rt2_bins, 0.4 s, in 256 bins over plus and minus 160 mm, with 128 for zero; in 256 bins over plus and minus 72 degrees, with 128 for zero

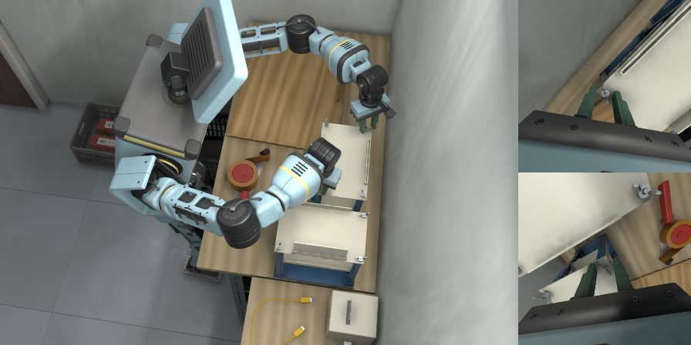R 490 -103 269, 0 0 -100, -98 22 0, 30. L 609 144 270, 11 -14 -98, -81 -58 -1, 30. Base. Camera 507 -849 1778, -12 45 -89, 98 22 -2

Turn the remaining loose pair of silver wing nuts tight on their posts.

0 128 128 134 128 128 128 186 128 128 134 128 128 128 186 128 128 128
